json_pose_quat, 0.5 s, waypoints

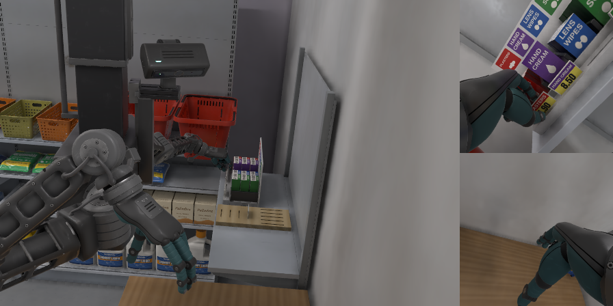R 174 -491 468, 1 0 -100, 87 -49 1, 96, tips 15 -12 123, 21 106 124, 4 106 125, -13 107 122. L 405 855 45, 48 22 -85, -87 24 -43, 0, tips 18 -36 125, 21 -67 126, 5 -36 72, -9 -32 67. Base. Camera 211 -1143 953, 9 92 -38, 99 -7 7
{"right": {"position": [0.174, -0.491, 0.468], "rotation": [0.003, 0.865, 0.503, 0.003], "gripper": 0.096, "thumb": [0.015, -0.012, 0.123], "index": [0.021, 0.106, 0.124], "middle": [0.004, 0.106, 0.125], "ring": [-0.013, 0.107, 0.122]}, "left": {"position": [0.405, 0.855, 0.045], "rotation": [0.265, -0.614, 0.740, -0.070], "gripper": 0.000, "thumb": [0.018, -0.036, 0.125], "index": [0.021, -0.067, 0.126], "middle": [0.005, -0.036, 0.072], "ring": [-0.009, -0.032, 0.067]}, "base": [0.000, 0.000, 0.000]}

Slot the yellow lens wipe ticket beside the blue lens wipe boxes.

{"left": {"position": [0.390, 0.843, 0.082], "thumb": [0.018, -0.037, 0.125], "index": [0.021, -0.066, 0.126], "ring": [-0.009, -0.033, 0.067]}}
